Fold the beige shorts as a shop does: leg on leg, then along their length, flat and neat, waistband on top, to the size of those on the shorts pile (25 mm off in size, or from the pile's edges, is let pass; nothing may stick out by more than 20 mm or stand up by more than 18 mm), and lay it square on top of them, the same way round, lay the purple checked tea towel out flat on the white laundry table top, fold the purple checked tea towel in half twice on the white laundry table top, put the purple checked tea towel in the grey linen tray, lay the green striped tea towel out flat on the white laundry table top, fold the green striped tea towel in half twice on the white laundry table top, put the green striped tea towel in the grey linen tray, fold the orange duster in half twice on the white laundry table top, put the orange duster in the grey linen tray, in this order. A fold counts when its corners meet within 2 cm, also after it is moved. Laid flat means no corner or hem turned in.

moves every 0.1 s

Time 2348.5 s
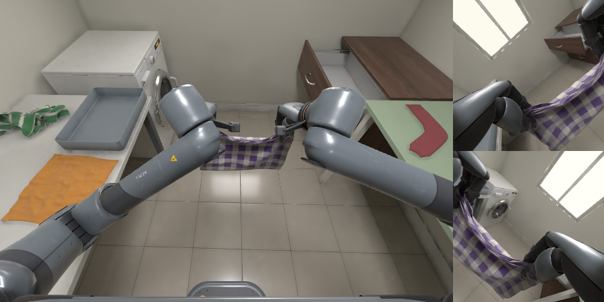C552 R539603346499600509487491599001t515537625i524553625m506554626r487548621e616579265 L489603348500600509492509401000t516465624i524449625m506449626r487453621e420606280 E500552

B548500501
B552500501
B555500501
B558500501
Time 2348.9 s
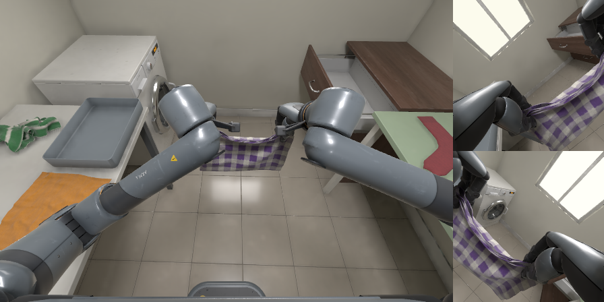C552 R539603346499600509487491599001t515537625i524553625m506554626r487548621e616579264 L489603348500600509492509401000t516465624i524449625m506449626r487453621e420606279 E500552

B562500501
B565500501
B566500501
B569500501
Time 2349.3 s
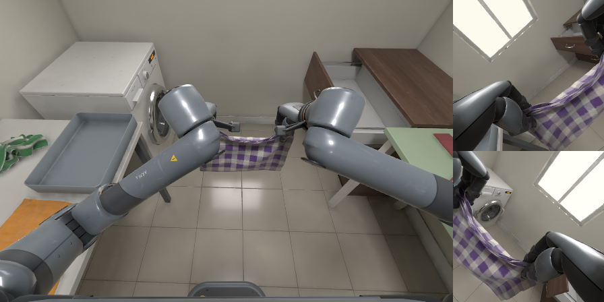C552 R539603346499600509487491599001t515537625i524553625m506554626r487548621e616579263 L489603347500600509492509401000t516465624i524449625m506449626r487453621e420606278 E500552

B570500501
B572500501
B572500501
B574500501
